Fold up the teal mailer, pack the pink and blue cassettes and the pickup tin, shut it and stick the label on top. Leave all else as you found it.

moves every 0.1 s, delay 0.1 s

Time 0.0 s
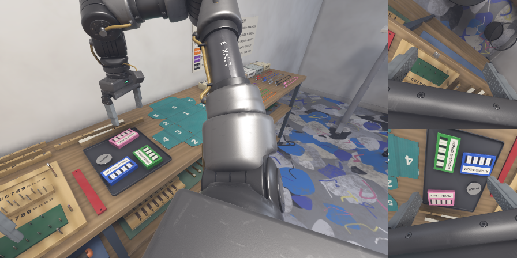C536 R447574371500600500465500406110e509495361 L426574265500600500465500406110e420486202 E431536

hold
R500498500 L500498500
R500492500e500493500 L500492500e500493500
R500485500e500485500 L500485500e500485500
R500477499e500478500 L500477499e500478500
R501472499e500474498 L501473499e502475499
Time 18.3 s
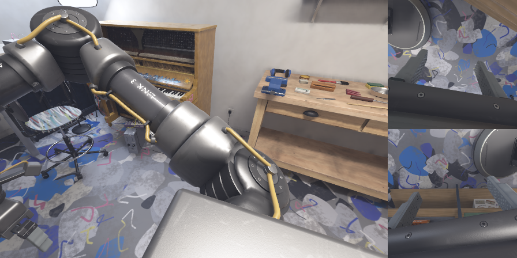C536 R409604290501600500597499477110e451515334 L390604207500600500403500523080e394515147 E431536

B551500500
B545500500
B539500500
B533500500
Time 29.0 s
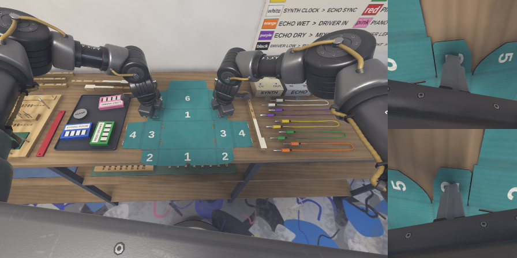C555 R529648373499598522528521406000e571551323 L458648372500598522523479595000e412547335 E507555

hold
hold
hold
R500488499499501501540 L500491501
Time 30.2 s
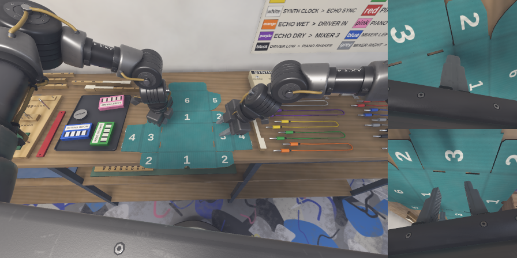C555 R525634341453586518512527404040e610551312 L472644358499598521542481589000e420543336 E507555

R491483441500501528500 L513508487500505501500
R491495457511500519500e536541462 L506511494
R489510473523499510500e520548469 L502513498500501500500
R487519483530499503500e509560470 L499510501
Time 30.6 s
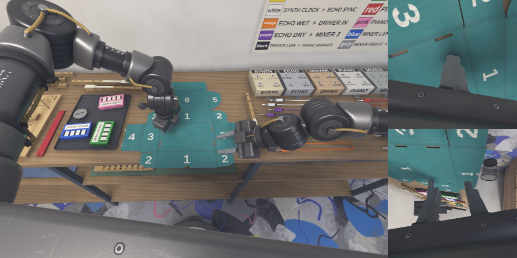C555 R522628323430568522503533405040e630565297 L476646354499598521548482586000e426544338 E507555

R488520485531500501500e505572460
R493519485531501501500e504577447
R498519485531501501500
R502518486532501501500
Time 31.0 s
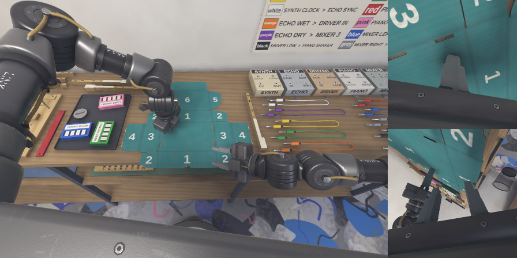C555 R518636316428550548502571429040e633589283 L477648354500598521548482586000e427545338 E507555

R505516487532501501500
R506517488533501500500
R505519490533501500500
R503521491533501501500e484528468
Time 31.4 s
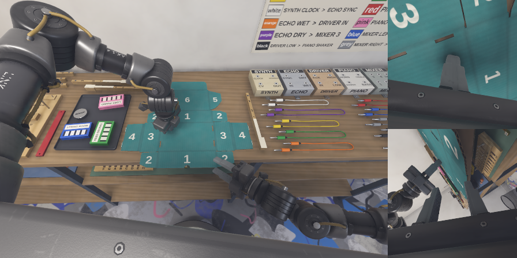C555 R519641311428529563501591459040e631611259 L477648354500598521548482586000e427545338 E507555

R502521494531501501494
R495514502522500501500
R486507512511500500500
R480501519
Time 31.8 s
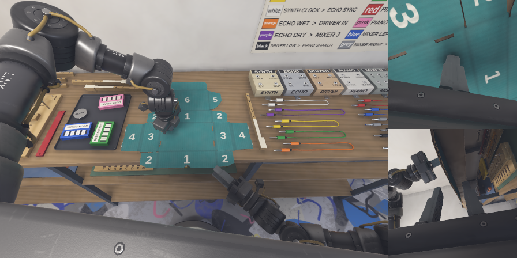C555 R519649310428500569500600500034e625621250 L477648354500598521548482586000e427545338 E507555

R479500520
R486500514
hold
R499500501
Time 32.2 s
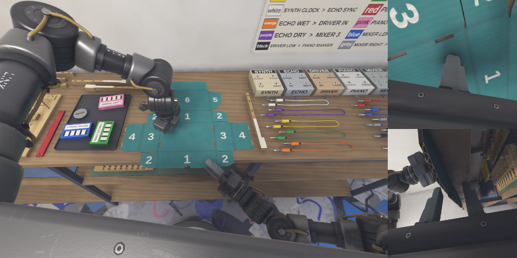C555 R512649316428500569500600501034e618624254 L477648354500598521548482586000e427545338 E507555

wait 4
R500500500
hold
hold
R500500500500500500466
hold
hold
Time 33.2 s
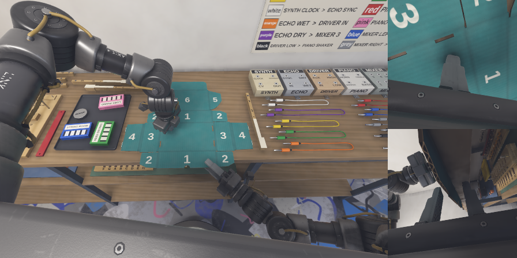C555 R512649316428500569500600500034e618624255 L477648354500598521548482586000e427545338 E507555

hold
hold
hold
hold
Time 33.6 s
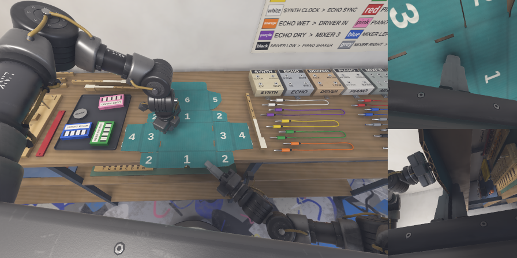C555 R512649316428500569500600500003e618624255 L477648354500598521548482586000e427545338 E507555

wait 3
R500498501494500500500
R500492502481500500500
R500487503471500499500
R500485505466500499500e518473530
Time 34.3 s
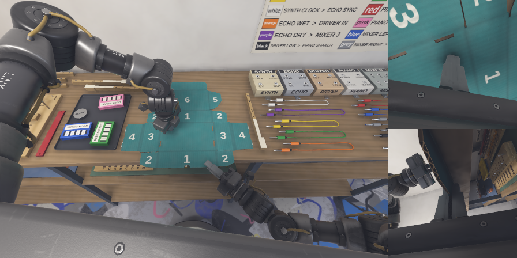C555 R512648316428507569500600490003e620623256 L477648354500598521548482586000e427545338 E507555

R499486506465500500500e516466542
R498487508465500500500
R498487510465500500500
R498488511465499499500
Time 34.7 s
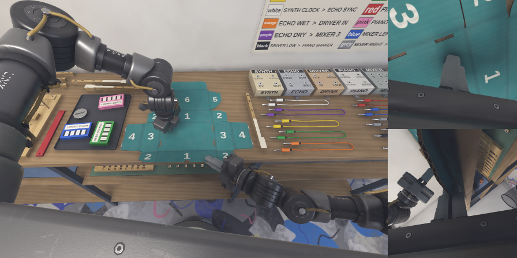C555 R512642317428537559501585448003e626611269 L477648354500598521548481586000e427545338 E507555

R499490513466499499500
R499492514465500499500
R499494515464500499500
R499495515464500499500e481452538
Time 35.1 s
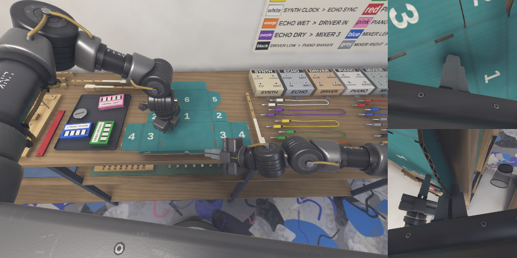C555 R512638322428560536502553415003e626587292 L476648354499598522548481586000e427545338 E507555

R499496516464501499500
R499498516465501498500
R499500516465501498500
R499502516465501498500
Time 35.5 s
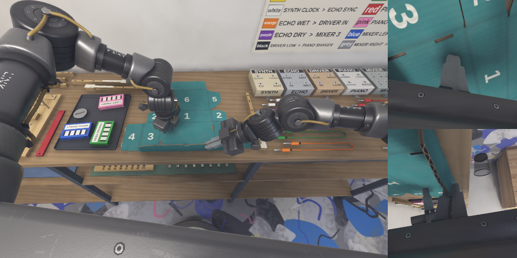C555 R512636327429570504503508400003e619572304 L476648354499598522548481585000e427545338 E507555

R499504516464501498500
R499507516464501498500
R498507513469501499500
R498506509479501499500 L499502500
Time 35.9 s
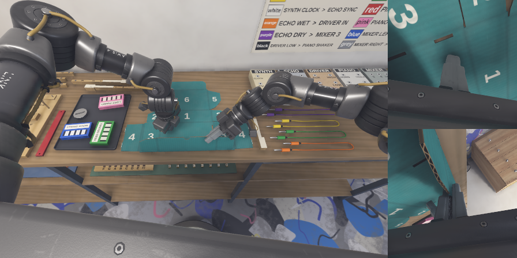C555 R512636333430566475503467406003e605570312 L477648354500598521548481586000e427545338 E507555

R498504503493501499500
R499500495512501499500
R499497489527500499500e537495485
R499497485534500500500e542496481
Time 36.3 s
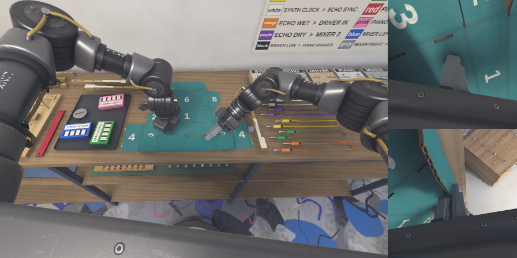C555 R512637335430561463502450413003e600570314 L477648354500598521549482585000e427545338 E507555

R499498484535500500500
R499499484534500501500 L499502500
R499500487529501501500
R499500492517501501500
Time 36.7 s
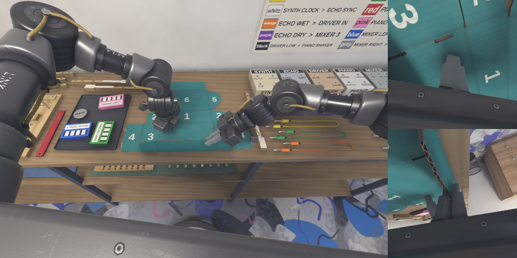C555 R512636330430571491502490401003e615570307 L476648354500598521548482585000e426545338 E507555

hold
hold
hold
L494491502494516493540
